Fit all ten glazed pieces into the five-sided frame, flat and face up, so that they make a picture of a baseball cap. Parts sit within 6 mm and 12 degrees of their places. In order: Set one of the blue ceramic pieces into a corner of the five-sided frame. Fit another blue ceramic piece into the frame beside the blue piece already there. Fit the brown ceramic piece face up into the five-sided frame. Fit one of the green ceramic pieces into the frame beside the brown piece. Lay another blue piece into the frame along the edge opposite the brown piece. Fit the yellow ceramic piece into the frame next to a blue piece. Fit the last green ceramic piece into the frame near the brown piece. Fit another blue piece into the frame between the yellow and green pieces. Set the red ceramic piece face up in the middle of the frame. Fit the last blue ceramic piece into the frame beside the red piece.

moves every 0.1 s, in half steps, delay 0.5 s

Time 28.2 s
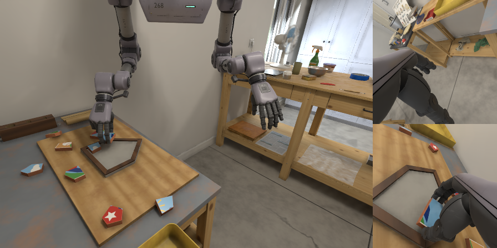C527 R422607426499600500506500400058t515511624i524583625m505583625r488543556l472540551e426539528 L572584426519598503490499600096t515512623i526395624m505394625r484394622l460398603e546544527

hold
hold
R498502499
R498506499
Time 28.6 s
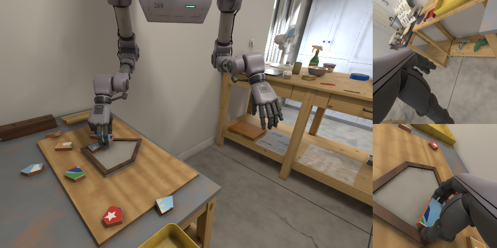C527 R420609426499600500506500400058t515511624i524583625m505583625r488543556l472540551e424539528 L572584426519598503490499600096t515512623i526395624m505394625r484394622l460398603e546544527

R500508500
R500510500
R500512500
R500510500
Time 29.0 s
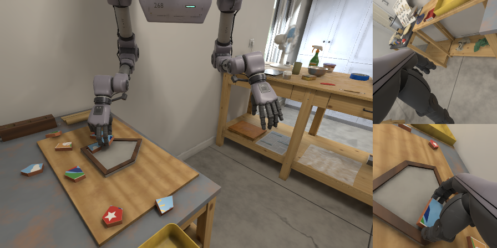C527 R420610426499600500506500400058t515511624i524583625m505583625r488543556l472540551e424539527 L572584426519598503490499600096t515512623i526395624m505394625r484394622l460398603e545544527

R499506502
R493504502
R492502504500502500500
R496500502
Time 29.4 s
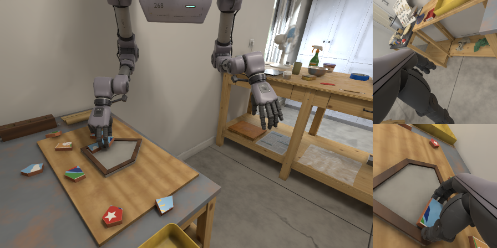C527 R420612426499600500506500400058t515511624i524583625m505583625r488543556l472540551e424539527 L572584426519598503490499600096t515512623i526395624m505394625r484394622l460398603e545544527

hold
hold
Rt500509499i500495500m500495499
Rt500503500i500498500m500498500
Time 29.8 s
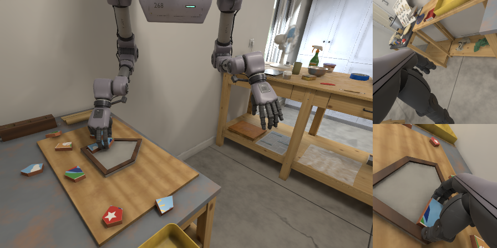C527 R419613426499600500506500400058t515511624i524583625m505583625r488543556l472540551e423539527 L572584426519598503490499600096t515512623i526395624m505394625r484394622l460398603e545544527

Rt500499500i500501500m500501500
hold
Ri500501500m500501500
Rt500499500i500501500m500501500
Rt500498500i500502500m500502500
Rt500498500i500502500
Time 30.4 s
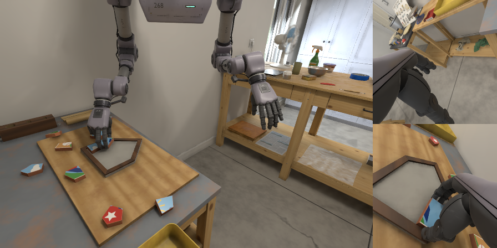C527 R419613427499600500505500400058t515510624i524584625m505583625r488543556l472540551e423539527 L572584426519598503490499600096t515512623i526395624m505394625r484394622l460398603e545544527

Rt500498500r500499502l500499501
R500492500r500498505l500499504
R500482500r500497506l500499505
R497472500500502500500r500498507l500499505
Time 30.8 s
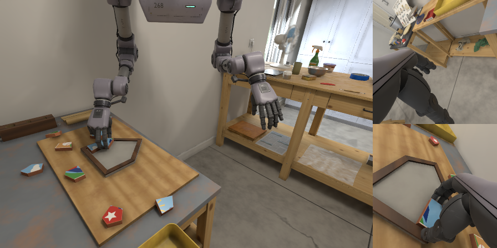C527 R419613427499600500506500400061t515509624i524585625m505585625r488543556l472540551e423539527 L572584426519598503490499600096t515512623i526395624m505394625r484394622l460398603e545544527

R493468499500506500500r500499505l500499504
R482474501500520500500r500500504l500499504
R466484501500534500500r500500502
R450494501500550500500
R438498501500562500500
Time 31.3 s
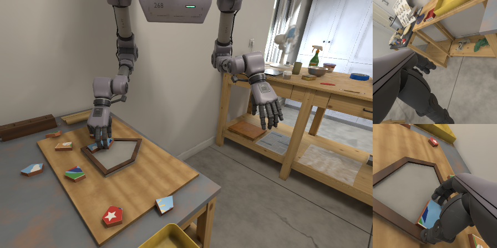C527 R419611427499600500505500400065t515507624i524587625m505587625r489541561l473539555e422539528 L572584426519598503490499600096t515512623i526395624m505394625r484394622l460398603e545544527

R432500502500568500500
R428500501499572502500
R428500501500574503500
R428500501502576501500
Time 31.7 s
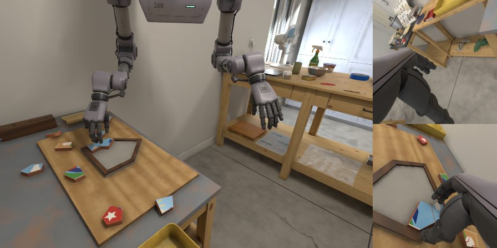C527 R413606427500600500486500401065t515507624i524587625m505587625r489540566l473538559e420538529 L572584426519598503490499600096t515512623i526395624m505394625r484394622l460398603e546544527

R428500501500574500500
R425500501499574502500
R435504501500566503500
R446506500502556501500
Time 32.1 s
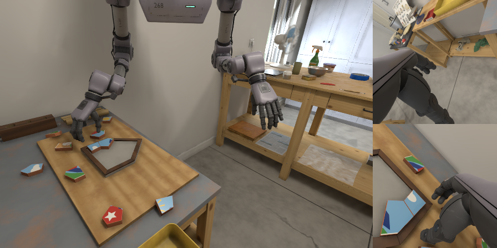C527 R401606427501600500445500416065t515507624i524587625m505587625r489540566l473538559e416538527 L572584426519598503490499600096t515512623i526395624m505394625r484394622l460398603e546544527

R466504501502536501500
R485504503502516501500
R496504502
hold
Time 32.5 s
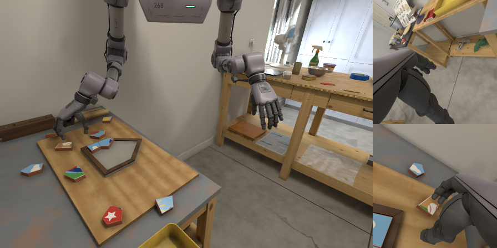C527 R383606428501600499407500463065t515507624i524587625m505587625r489540566l473538559e407541517 L572584426519598503490499600096t515512623i526395624m505394625r484394622l460398603e546544527

hold
hold
hold
hold
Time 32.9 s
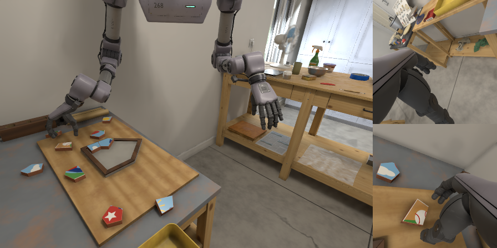C527 R377607428500600499401500485065t515507624i524587625m505587625r489540566l473538559e405542513 L572584426519598503490499600096t515512623i526395624m505394625r484394622l460398603e546544527

R500508490t500497500i500502500m500503500
R499516479
R498522473i500502500
R498528478
R498530486
R498526496
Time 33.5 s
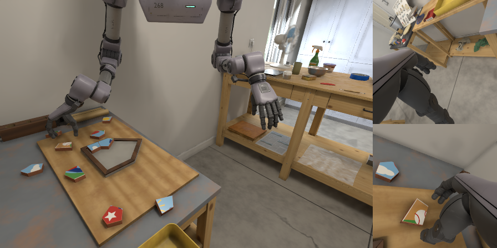C527 R377607428500600500401500485065t515507624i524587625m505587625r489540566l473538559e405542513 L572584426519598503490499600096t515512623i526395624m505394625r484394622l460398603e545544527

R500520500
R499514502
R500508500
R500502500
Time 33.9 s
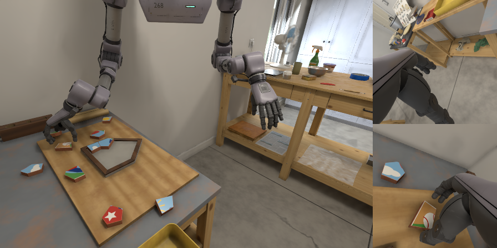C527 R377612423500600500401500485070t515504624i524589625m505589625r489540566l473538559e407545507 L572584426519598503490499600096t515512623i526395624m505394625r484394622l460398603e545544527

hold
hold
Rt500502500i500498500m500498500
Rt500505500i499494500m500495500
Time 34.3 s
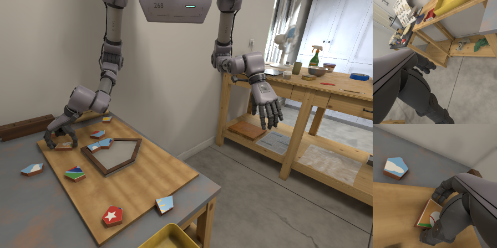C527 R376616423500600500401500485070t515504624i524589625m505589625r489540566l473538559e408546506 L572584426519598503490499600096t515512623i526395624m505394625r484394622l460398603e545544527

Rt500508500i499491500m500491500
Rt500510500i499489500m500490500
Rt500511500i500495500m500489500
Rt500499500i500501500m500495500
Rt501503500i500499500m500500499
Rt501508499i500496500m500499499r500500498l500500498
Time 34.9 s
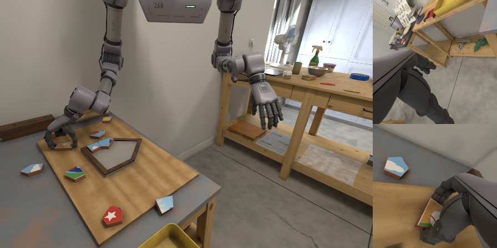C527 R376616423500600500401500485064t515507624i524585625m505586625r489540566l473538559e409546506 L572584426519598503490499600096t515512623i526395624m505394625r484394622l460398603e545544527

R500498500t501513499i500494500m500497499r500500497
R500490500m500495499l500500497
R500480500t500512499i499492499m500493499r500500497
R502468501500498500500r500500497l500500498
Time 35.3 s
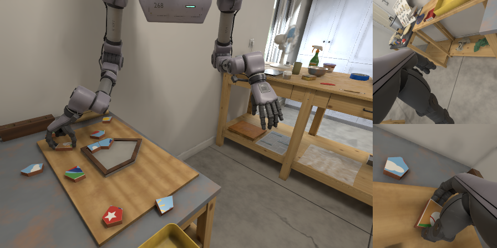C527 R376616423500600500401500485055t515510625i524581625m505579625r489540566l473538559e409546506 L572584426519598503490499600096t515512623i526395624m505394625r484394622l460398603e545544527

R507458501500492500500l500500498
R522460502500472500500t501512499r500500497l500500498
R536470503500452500500
R549486506501432498500r500501497l500501498
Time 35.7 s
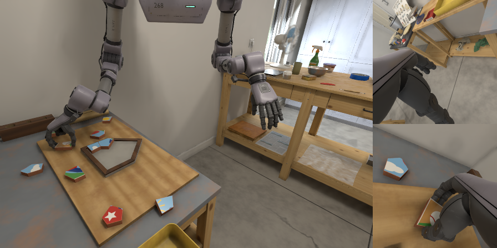C527 R376614423500600500401500485053t515512624i524580626m505580625r489540563l473538557e408546506 L572584426519598503490499600096t515512623i526395624m505394625r484394622l460398603e545544527

R559494506501420498500
R563498507500416500500
R566500507498412499500r500501499l500501498
R565500506498412499500
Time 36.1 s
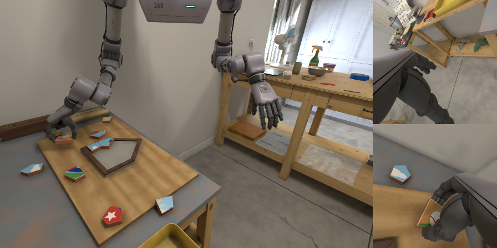C527 R380607423500600500404500471052t514512624i523580625m505579625r489540559l473538555e407544510 L572584426519598503490499600096t515512623i526395624m505394625r484394622l460398603e546544527

R562500506498416499500
R562500506500416497500
R562500506500416497500
R560500505500416497500
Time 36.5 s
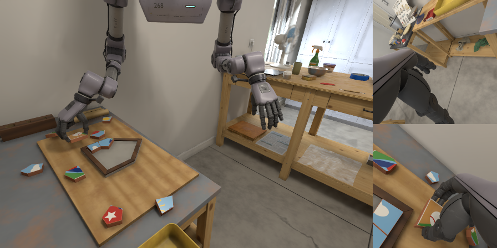C527 R394606425500600501444500417052t514512624i523580625m505579625r488541557l473539552e408538524 L572584426519598503490499600096t515512623i526395624m505394625r484394622l460398603e545544527

R562500506500418497500
R562500506501416498500
R565500506501412498500
R565500506501414498500
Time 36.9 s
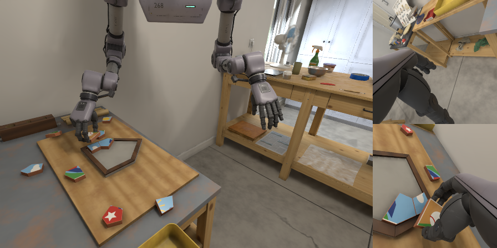C527 R406606426499600501495500400052t514512624i523580625m505579625r488542556l472539551e407535528 L572584426519598503490499600096t515512623i526395624m505394625r484394622l460398603e545544527

R565500506501414498500
R567500505503412497500
R563502504503416497500
R556508504503426497500
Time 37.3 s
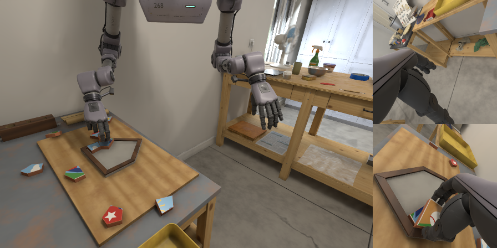C527 R419606427499600500554501416052t514512624i523580625m505579625r488542556l472539551e402535525 L572584426519598503490499600096t515512623i526395624m505394625r484394622l460398603e545544527

R546516503501440498500
R529516503501460498500
R514512501503482500500
hold
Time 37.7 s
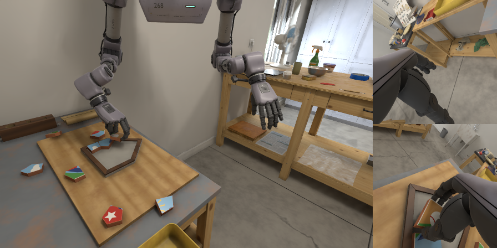C527 R434606429499600499596501472052t514512624i523580625m505579625r488542556l472539551e409544512 L572584426519598503490499600096t515512623i526395624m505394625r484394622l460398603e545544527

hold
hold
R500500500500498500500
R500500500500496500500
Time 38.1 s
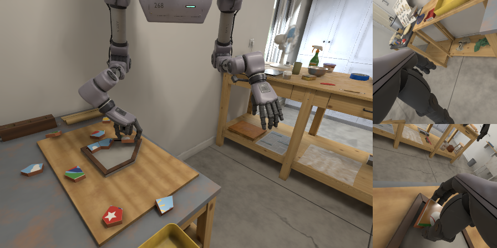C527 R441609429500600499600500502052t514512624i523580625m505579625r488542556l472539551e418548505 L572584426519598503490499600096t515512623i526395624m505394625r484394622l460398603e545544527

R502502501500496500500
R502506501
R502510501
R500510500
R498510499
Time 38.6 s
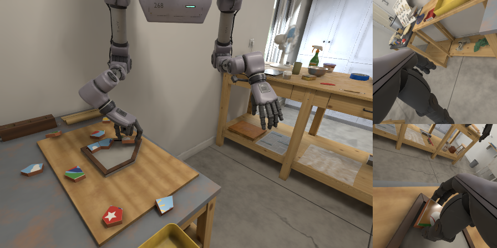C527 R441610429500600500600500504052t514512624i523580625m505579625r488542556l472539551e419549503 L572584426519598503490499600096t515512623i526395624m505394625r484394622l460398603e545544527

R500510500
R500510500
R500506503
R500502503500502500500
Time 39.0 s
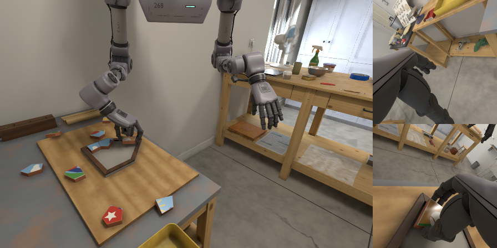C527 R442611429500600500600500506052t514512624i523580625m505579625r488542556l472539551e420549503 L572584426519598503490499600096t515512623i526395624m505394625r484394622l460398603e545544527

hold
R502500501
hold
hold
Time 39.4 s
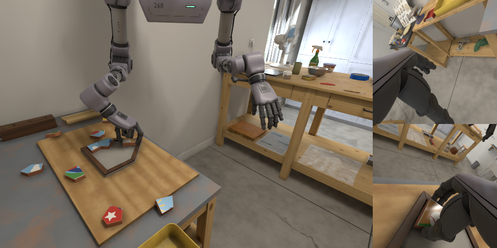C527 R442613429500600500600500506052t514512624i523580625m505579625r488542556l472539551e420549503 L572584426519598503490499600096t515512623i526395624m505394625r484394622l460398603e545544527

Rt501509499i500495499m500496499r500501499l500501500
Rt500503500i500498500m500499500r500501500
Rt500499500i500501500m500501500r500499500l500499500
Rr500499501l500499500
Ri500501500m500501500
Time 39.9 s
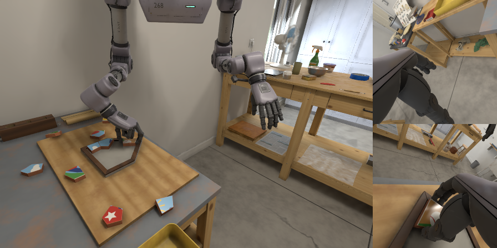C527 R442613430500600500600500505052t514512624i523580625m505579625r488542556l472539551e420549503 L572584426519598503490499600096t515512623i526395624m505394625r484394622l460398603e545544527

Rt500499500i500501500m500501500
Rt500498500i500502500m500503500
Ri500502500m500503500
R500498500t500499500
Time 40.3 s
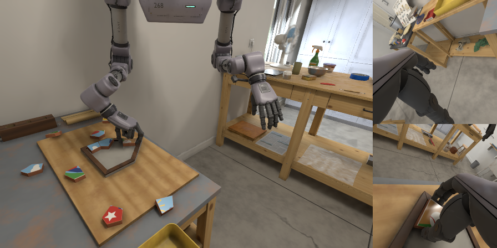C527 R442613430500600500600500505055t514510624i524580625m505580625r488542556l472539551e420549503 L572584426519598503490499600096t515512623i526395624m505394625r484394622l460398603e545544527

R500490500
R499480502t500501500i500501500m500501500r500499503l500499503
R494466501t501501500r500499505l500499505
R485458503r500498506l500498505
R454460507498504496500r500499506l500499505
